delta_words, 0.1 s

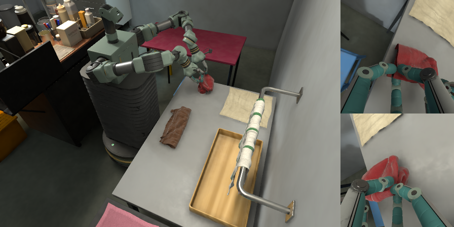R 148 908 1115, 54 84 -9, -84 52 -17, 15, tips 0 -15 144, -10 -5 140, -16 10 143. L 195 912 1220, 42 84 -34, 43 -52 -74, 3, tips 0 9 145, 9 -5 143, -7 -6 145. Base. Camera 1769, -3 73 68, 100 4 0

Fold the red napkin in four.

R left 21 down 19 away 9 tipnear 1 tipright 1 close 3t500503499i499498499m503498499 L left 21 down 19 away 11 tipnear 1 tipright 1 close 3t500493497i494502497m508507495 B500500500
